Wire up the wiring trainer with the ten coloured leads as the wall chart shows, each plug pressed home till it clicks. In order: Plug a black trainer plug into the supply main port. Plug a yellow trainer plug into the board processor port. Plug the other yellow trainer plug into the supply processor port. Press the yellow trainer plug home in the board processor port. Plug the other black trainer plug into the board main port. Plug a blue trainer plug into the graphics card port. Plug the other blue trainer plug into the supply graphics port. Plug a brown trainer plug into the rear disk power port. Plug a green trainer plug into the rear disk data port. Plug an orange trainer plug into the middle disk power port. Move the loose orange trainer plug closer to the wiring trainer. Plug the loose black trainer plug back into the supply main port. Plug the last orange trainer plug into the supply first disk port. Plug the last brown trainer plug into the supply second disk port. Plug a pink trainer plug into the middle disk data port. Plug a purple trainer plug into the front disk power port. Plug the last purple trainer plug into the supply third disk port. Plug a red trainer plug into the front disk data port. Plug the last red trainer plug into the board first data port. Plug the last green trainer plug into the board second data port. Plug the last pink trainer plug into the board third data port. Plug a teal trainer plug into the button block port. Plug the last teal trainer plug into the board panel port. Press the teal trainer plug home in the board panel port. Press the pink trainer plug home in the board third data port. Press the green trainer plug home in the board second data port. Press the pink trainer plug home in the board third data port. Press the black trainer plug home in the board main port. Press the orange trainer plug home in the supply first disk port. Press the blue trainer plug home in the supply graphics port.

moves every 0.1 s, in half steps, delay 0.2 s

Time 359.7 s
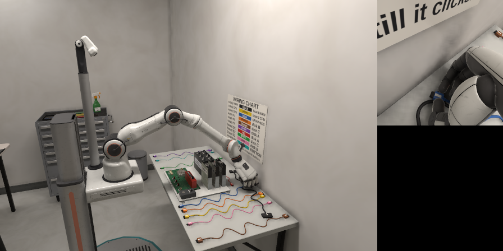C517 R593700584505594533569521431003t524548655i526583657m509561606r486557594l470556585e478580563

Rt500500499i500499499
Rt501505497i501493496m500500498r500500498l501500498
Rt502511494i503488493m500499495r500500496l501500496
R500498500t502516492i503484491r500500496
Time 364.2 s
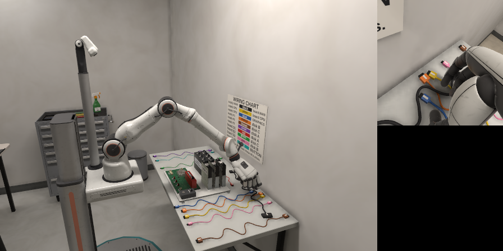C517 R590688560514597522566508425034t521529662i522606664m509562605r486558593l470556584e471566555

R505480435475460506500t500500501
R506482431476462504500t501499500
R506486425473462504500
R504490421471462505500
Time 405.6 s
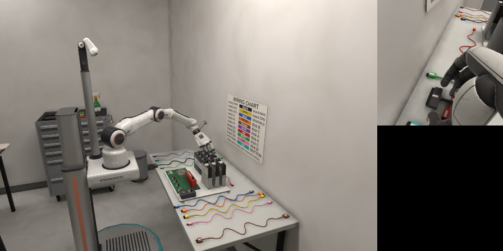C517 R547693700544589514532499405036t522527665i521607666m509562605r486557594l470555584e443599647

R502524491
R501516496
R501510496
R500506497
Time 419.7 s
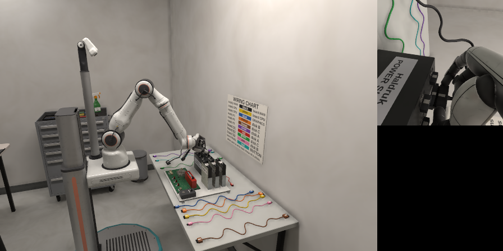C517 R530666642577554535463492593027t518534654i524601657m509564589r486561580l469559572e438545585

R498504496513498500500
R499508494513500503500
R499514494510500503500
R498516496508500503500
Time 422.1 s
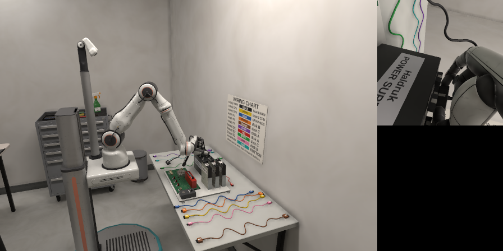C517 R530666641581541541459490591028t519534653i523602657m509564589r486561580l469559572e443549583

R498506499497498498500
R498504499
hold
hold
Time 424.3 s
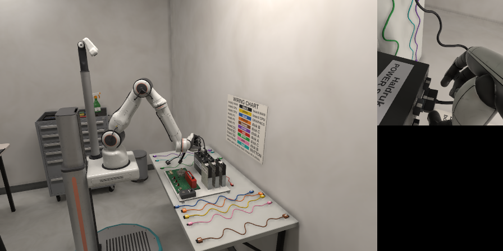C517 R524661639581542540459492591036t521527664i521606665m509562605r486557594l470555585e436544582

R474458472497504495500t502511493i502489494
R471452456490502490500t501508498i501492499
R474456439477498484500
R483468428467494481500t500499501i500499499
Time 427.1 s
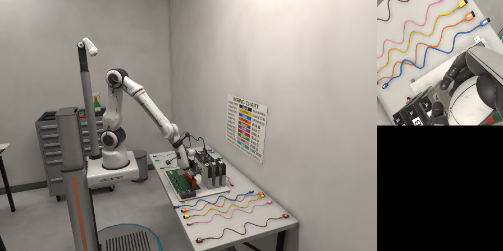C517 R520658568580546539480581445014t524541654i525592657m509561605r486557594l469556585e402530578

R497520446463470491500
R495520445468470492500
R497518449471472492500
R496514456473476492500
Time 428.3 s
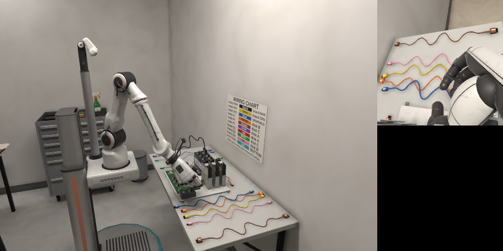C517 R519668546565560546529536411014t524541654i525592657m509561605r486557594l469556585e413534569

B500484500
B500470501
B501465501
B501472501
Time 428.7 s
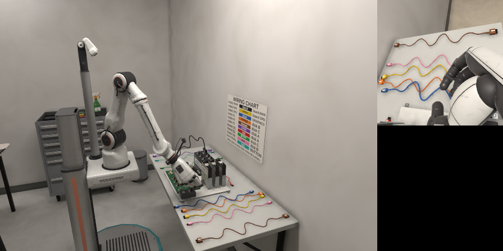C517 R519668544566560545528536411014t524541654i525592657m509561605r486557594l469556585e414534566

B500487500
hold
hold
R500498500
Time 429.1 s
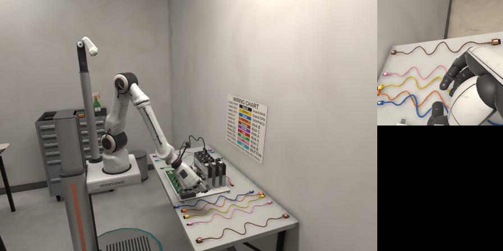C517 R524668532565560546529537411014t524541654i525592657m509561605r486557594l469556585e418534556

hold
hold
hold
R499502492494492498500
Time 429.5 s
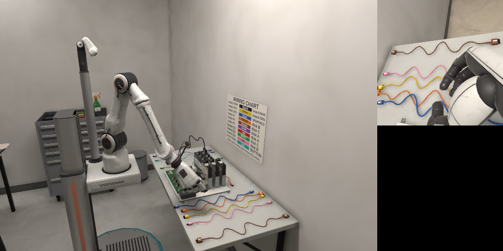C517 R524668533565560546529536411014t524541654i525592657m509561605r486557594l469556585e418534556

R498506480488484496500
R495512471485476493500
R495514465482472491500
R494518459480466487500
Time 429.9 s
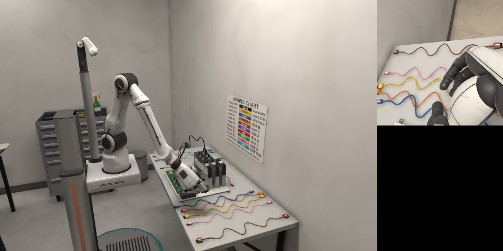C517 R524669531564561547534532412014t524541654i525592657m509561605r486557594l469556585e419535554

R494518459478462485500
R491518460481458485500
R490516464482458484500
R491516467482460484500
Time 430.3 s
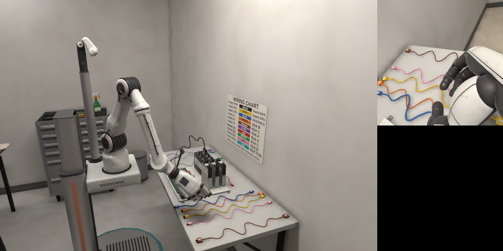C517 R523672524557563552555517418014t524541654i525592657m509561605r486557594l469556585e425540543

R491514470484460482500
R491514473484458482500
R491514475484458482500
R492512478484458482500
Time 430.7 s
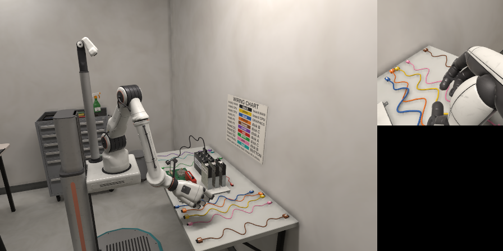C517 R520676517546565560581497442014t524541654i525592657m509561605r486557594l469556585e429548528

R491510480482458484500
R491508483483458486500
R491508485483458486500
R493508487483456486500
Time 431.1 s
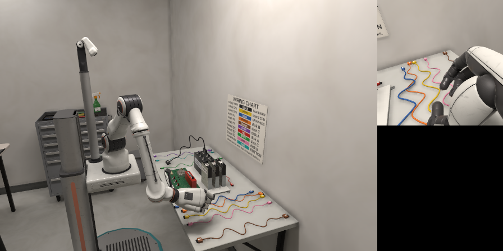C517 R518679512534569564594480472014t524541654i525592657m509561605r486557594l469556585e431557517

R493506489483456486500
R493506489482458488500
R492506491480458489500
R493504492482456491500
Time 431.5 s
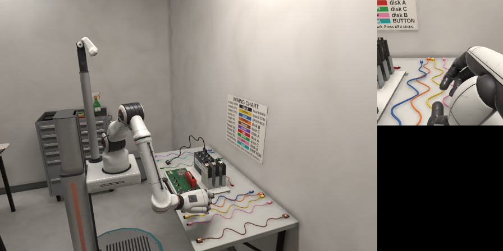C517 R516682509521574564595470503014t524541654i525592657m509561605r486557594l469556585e434566511

R494504495481456492500
R492506497481456492500
R492506497481456495500
R492506497482456496500
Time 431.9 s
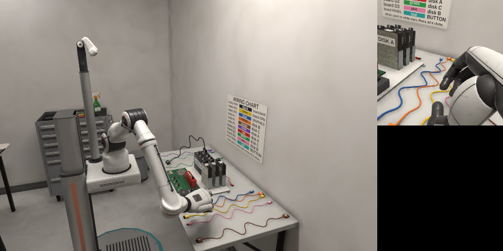C517 R513683506508581558586465538014t524541654i525592657m509561605r486557594l469556585e438572509

R494504498482454496500
R491504498483454499500
R491504498482454501500
R492504501483454502500
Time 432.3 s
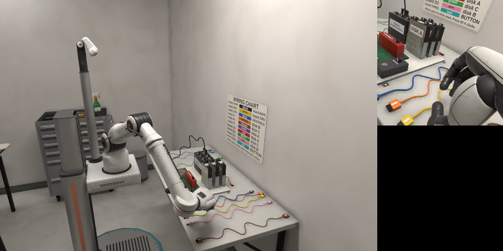C517 R511686504492589544563470572014t524541654i525592657m509561605r486557594l469556585e444577509

R492504501483454502500
R490506503483454505500
R490506503484454508500
R492506504485454509500
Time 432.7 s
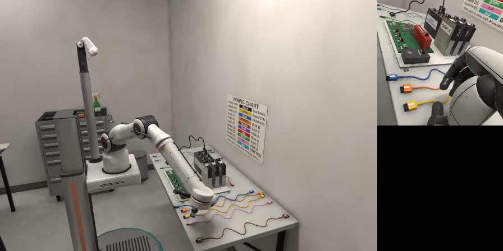C517 R508687503480594527534481592014t524541654i525592657m509561605r486557594l469556585e450581513

R492506504487454510500
R491506505486454512500
R491506505487454513500
R491506505490456513500
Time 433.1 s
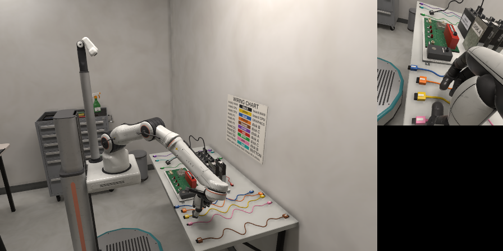C517 R506689502468595507501493600014t524541654i525592657m509561605r486557594l469556585e457585518

R492506504490464513500
R495506503491470511500
R496506505494476511500
R495506503495482509500
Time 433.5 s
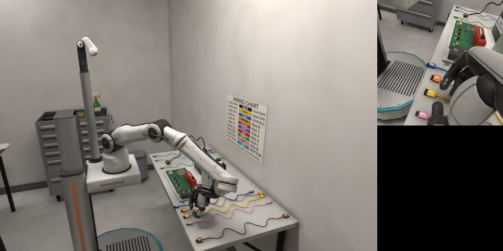C517 R504691501461591488470499596014t524541654i525592657m509561605r486557594l469556585e463590525

R496502502496488505500
hold
hold
R499498502500500500500
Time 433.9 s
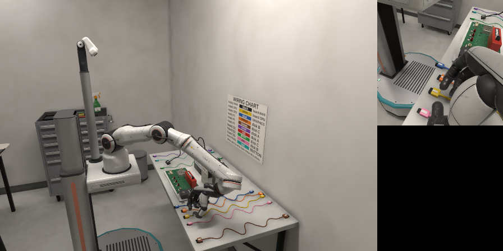C517 R503692501458588479457500590014t524541654i525592657m509561605r486557594l469556585e466593528

hold
R491502508
R479506517
R474514523
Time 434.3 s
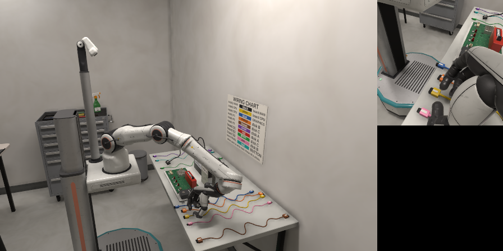C517 R504692501457588479456500590014t524541654i525592657m509561605r486557594l469556585e467593529

R476524524
R479532519
R487532510
R493526505500500500500
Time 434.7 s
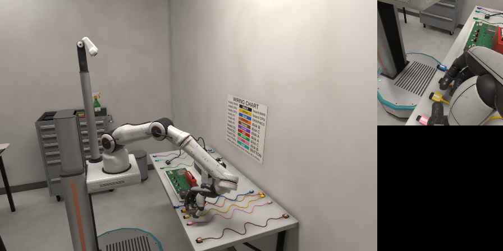C517 R500694504457588479456501590014t524541654i525592657m509561605r486557594l469556585e466589530

R496518502
R499510502
R499508502
R497508500
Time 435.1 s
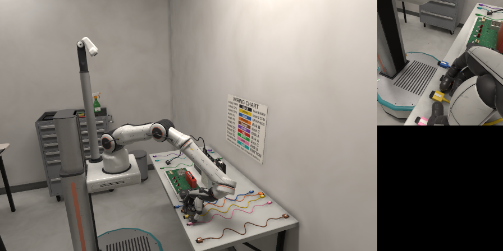C517 R497701506457588479456500590014t524541654i525592656m509561605r486557594l469556585e467591530

R497508500
Ri499500501
hold
hold
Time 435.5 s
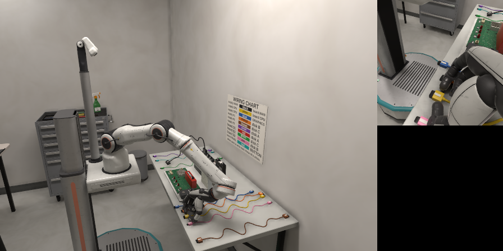C517 R498702506457588480456499590014t524541654i525592656m509561605r486557594l469556585e467592530

R499508502497500500500
R499508502500500500500
hold
Ri498501501
hold
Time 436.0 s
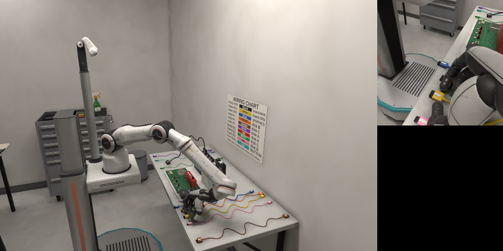C517 R498702506457588481456497590014t524541654i525591656m509561605r486557594l469556585e467593529

Ri498501502
Rt500503500i499498501
Rt500505500i500496500
Ri501495500
Rt500503500
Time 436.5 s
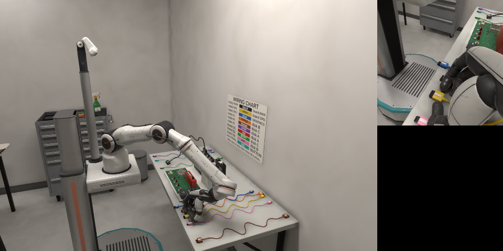C517 R497702506457588481456497590012t524543654i524591657m509561605r486557594l469556585e467593529

Rt500502500i500495500
Rt500502500i500496500
Rt500502500i500495500
Rt500503500
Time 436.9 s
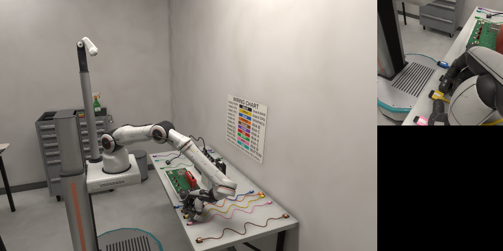C517 R498702506457588481456497590006t524547654i525587656m509561605r486557594l469556585e467593529

Rt500504500i500495500
Rt500499500i500499500
Rt500502499i500496498m500500498r500500498l501500498
Rm500500497r500501497l501500497
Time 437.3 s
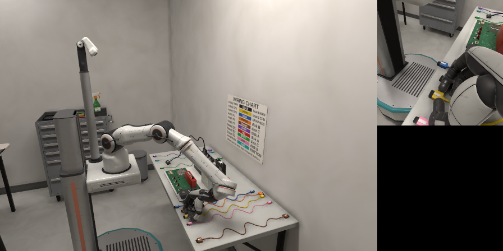C517 R498702507457588481456497590004t524549655i525586657m509561605r486557594l469556585e467593529

Ri500495498m500500496r500501496
Rl500501498
Rt501502499m500500498
Rr500500499l500500499
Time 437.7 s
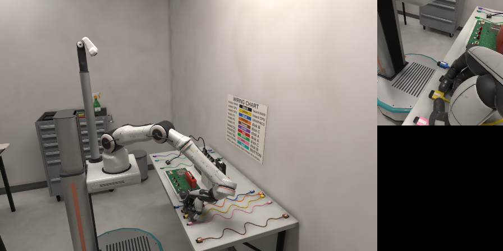C517 R498702507457588481456497590003t524549654i525586656m509561602r486558591l470556582e467593529

hold
hold
Rt500502499
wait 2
R498496499
R500484500496502499500
R499470502495504496500t500503499m500501499r500500499l501500499
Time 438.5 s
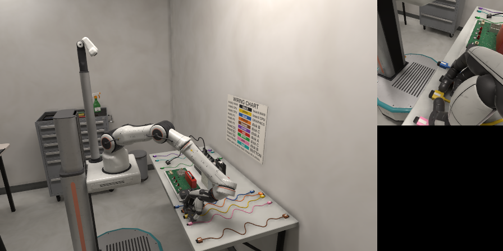C517 R497702507457588481456497590003t525549654i525585656m509561600r486558589l469556581e467593529

R500452503495506493500i501496499m500501498r500501498l501501498
R500432503495508491500t501505498i501495498m500501496r500501497l501501497
R502414504493510489500t501506498i501494498m500500496r500501496l500501497
R505402507491512485500t501507497m500500496r499501496l500501497
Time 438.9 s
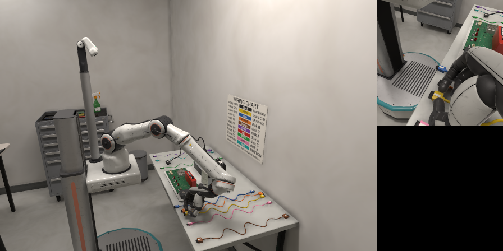C517 R498695507459589480459502591003t524549654i526584656m509562599r486558588l470557579e465586530

R508396506491516483500i501493497m500500496r499501497l500501497
R511394506491518480500t501508497i501492497r499501498
R511396509491520480500t501509496
R514396511492520478500i502491496m500500501
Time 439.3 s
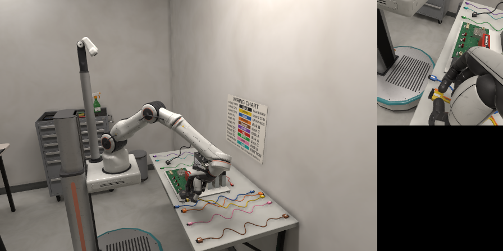C517 R500674508468592477469513594003t524549655i525584657m509562593r486559584l469558576e456568534

R517398511491520475500t501510495l501500500
R517400511491522475500t501511495i502490495
R517400514490524474500t501512495i501489495
R520402516491522473500i502489494m500501498r500501499l500500499
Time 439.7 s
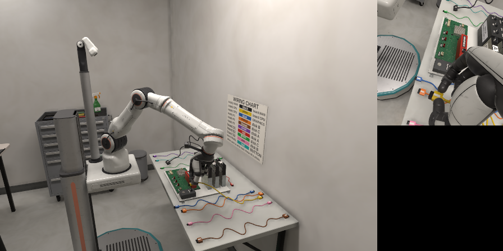C517 R505652509481595474486524596003t524549655i526584657m509562594r486559583l469558575e443551540

R522400517492524471500t502513494i502488494r500501498
R523402519495524471500t502514494
R526402518494524469500i502487493m500500499
R527406521495524471500t503515493i503486493m500500499
